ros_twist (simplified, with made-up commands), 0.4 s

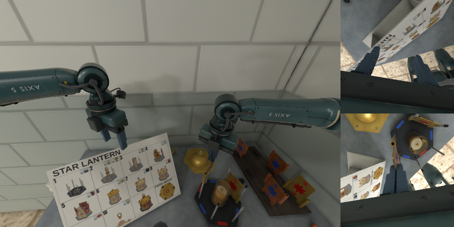R 390 -178 254, 0 0 -100, -65 -76 0, 1. L 414 158 334, 0 1 -100, -52 -85 -1, 68. Base. Camera 119 -6 618, 85 -6 -53, -7 -100 0

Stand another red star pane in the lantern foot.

right_twist: {linear: {x: -0.001, y: 0.000, z: -0.017}, angular: {x: 0.00, y: 0.00, z: 0.00}}
right_gripper: {position: 0.000}
left_twist: {linear: {x: 0.000, y: 0.000, z: 0.000}, angular: {x: 0.00, y: 0.00, z: 0.00}}
left_gripper: {position: 0.068}
cmd_vel: {linear: {x: 0.000, y: 0.000}, angular: {z: 0.000}}
